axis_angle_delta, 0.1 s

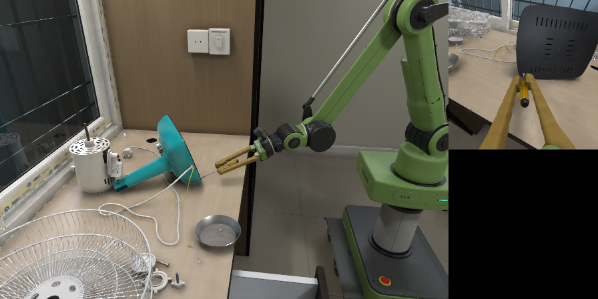R 338 -780 56, 30 -88 -36, -84 -43 34, 10. Camera 1252 -644 606, -88 -12 -46, -13 99 0

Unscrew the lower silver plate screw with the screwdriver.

position: 0.1 -0.2 -0.2; rotation: -0.32 0.88 0.36 15.2; gripper: 0.0
